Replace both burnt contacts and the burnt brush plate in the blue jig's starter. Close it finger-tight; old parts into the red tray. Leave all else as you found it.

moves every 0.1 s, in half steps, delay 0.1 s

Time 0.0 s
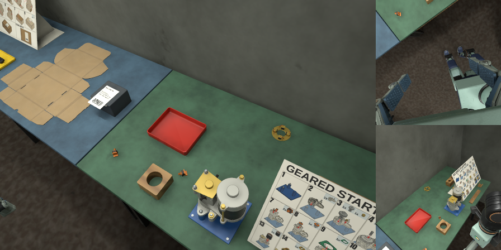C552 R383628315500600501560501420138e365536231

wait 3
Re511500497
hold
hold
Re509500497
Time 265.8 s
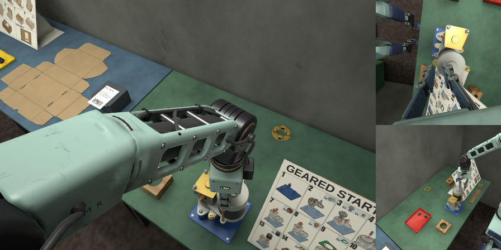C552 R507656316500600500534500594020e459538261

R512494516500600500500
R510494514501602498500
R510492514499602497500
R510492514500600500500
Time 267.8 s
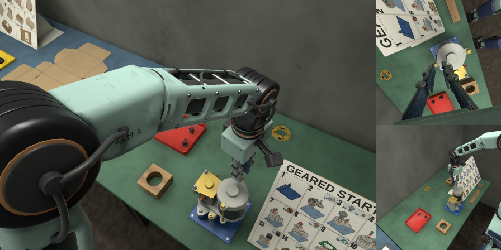C552 R518656332500600500420500440020e462544280

R504508506500544500500
R503512503500520500500
R502508501501508498500
hold
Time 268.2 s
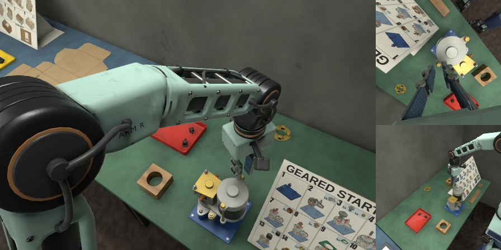C552 R519658333500600500409500459020e462545282

hold
hold
R499504502500508500500
R499508502500516500500
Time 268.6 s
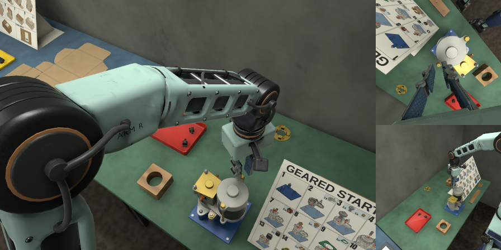C552 R519658333501600500408500460020e462545282

R497512501499524502500
R497516501500526500500
R499520502500516500500
R499520502
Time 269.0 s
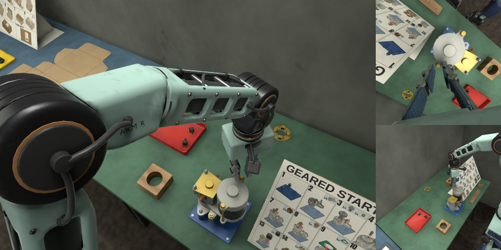C552 R518662334500600500403500477020e462546285

R500512500
hold
hold
hold
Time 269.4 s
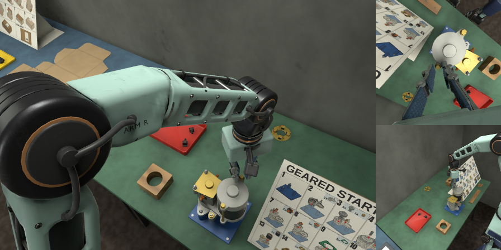C552 R518663334500600500403500477020e462547286

R500500500500500500486
hold
hold
hold
hold
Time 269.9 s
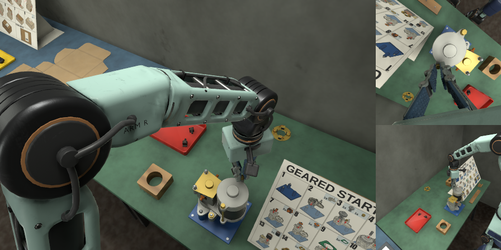C552 R518663334500600500403500477010e462546286

hold
R500500500500496500500
R500500500500476500500
R500500500502450501500
R500500500502418501500
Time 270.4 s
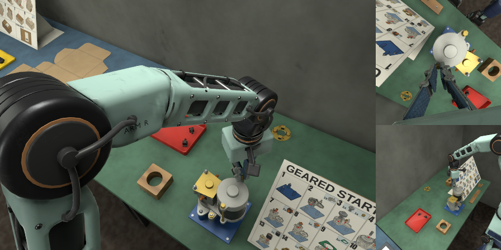C552 R518663334500600500407500464009e463546285

R500500500502394501500
R500500500500384500500
R502500501499384502500
R501500503501382503500
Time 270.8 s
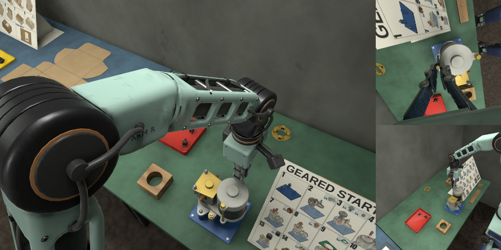C552 R518663333500600500460500408009e466546282

R501500503502384501500
R503500503502382501500
R503500505502380501500
R503500505502380501500
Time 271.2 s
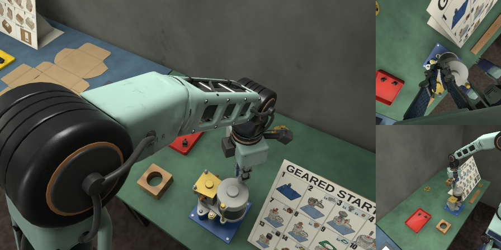C552 R518663333500600499545500411009e470545279

R503500505502384501500
R502498507502382501500
R500498506502382501500
R500498506504382501500
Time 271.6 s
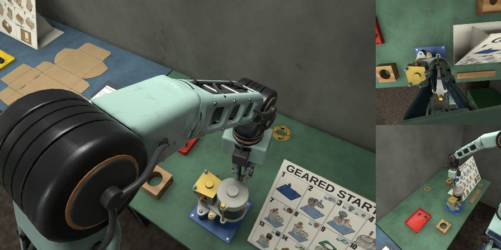C552 R518663333500600499598500479009e473545276

R499498508504382501500
R498498508502382501500
R498498508502382501500
R498498508501380503500
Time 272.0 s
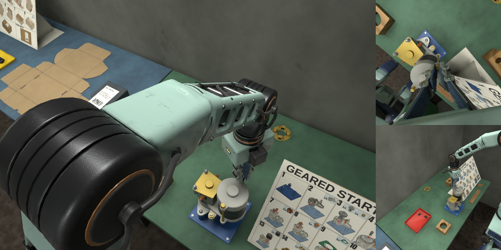C552 R519663333500600499585500553009e475545274

R496498507501380503500
R496498505504382501500
R496498505504386501500
R496498505501408503500
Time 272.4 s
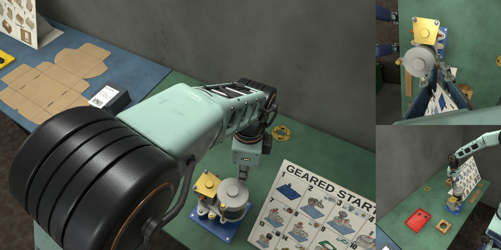C552 R519663333501600500500500600009e479546271

R494498504501434503500
R495498503502464501500
hold
hold
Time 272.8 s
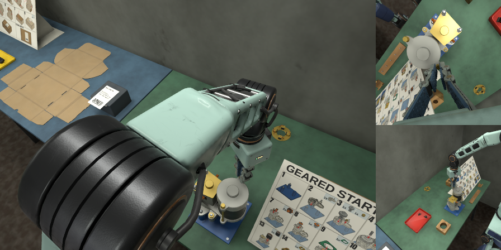C552 R519663333501600500459500591009e480546270

R500500500500500500500
hold
hold
hold
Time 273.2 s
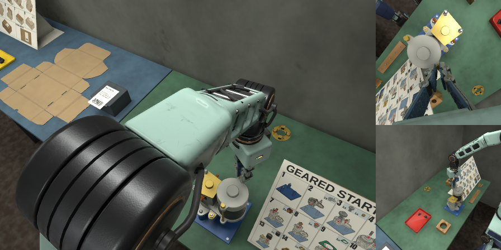C552 R519663333501600500459500591009e480546270

R498500499500502500507
hold
R500500500500500500500
hold
R500500500500502500500
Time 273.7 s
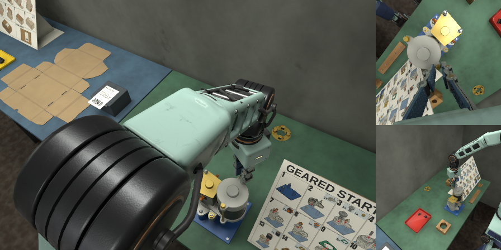C552 R519663333501600500459500591016e480546270

R497500501499534502500
R497498503499574502500
R499500502500600500500
R500500500500614500500
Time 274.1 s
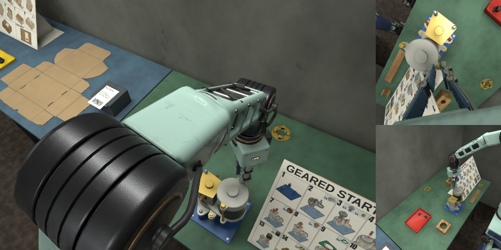C552 R519663334500600500495500600016e479546271

R498500499500618500500
R500500500498618499500
R500500500498620499500
R500500500498618499500
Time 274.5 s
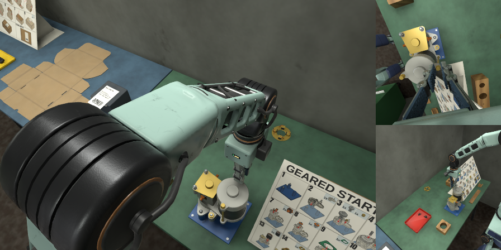C552 R518663334500600500574500567016e475545274

R500500500498618499500
R500500500498618499500
R500500500499620497500
R498500499499620497500
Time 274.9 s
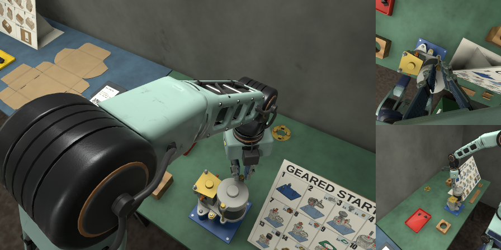C552 R519663334500600500599500484016e472545277

R498500499500618500500
R500500500500618500500
R502500501498620499500
R500500500498620499500
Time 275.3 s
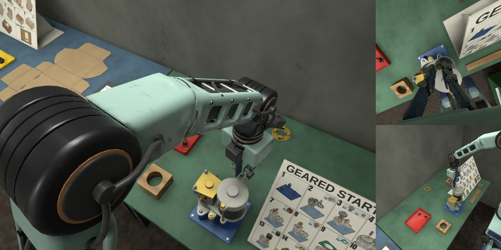C552 R518663334500600500549500413016e469545279

R500500500500618500500
R500500500499618497500
R500500500499618497500
R499502502500618500500
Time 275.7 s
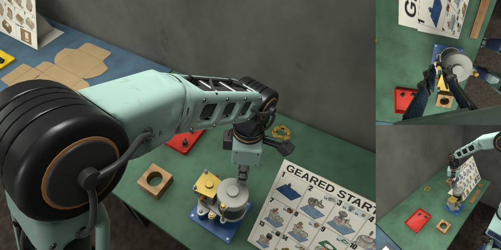C552 R518663334500600500462500408016e466546282

R500500500500618500500
R500500500498620499500
R500500500498614499500
R500500500499602497490
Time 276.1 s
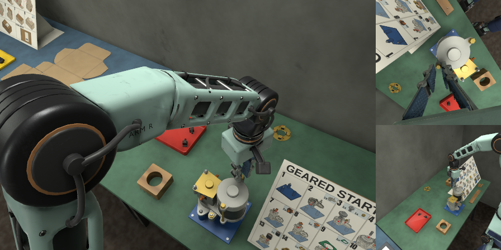C552 R518663334499600500404499471016e462546285

R500500500501566498500
R500500500500526500500
hold
R498500499500496500500
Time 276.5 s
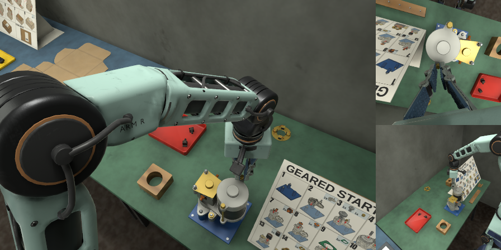C552 R519663334500600500401500511009e461547286

R498500499500464500500
R498500499500426500500
R498500499500398500500
R500500500501386503500
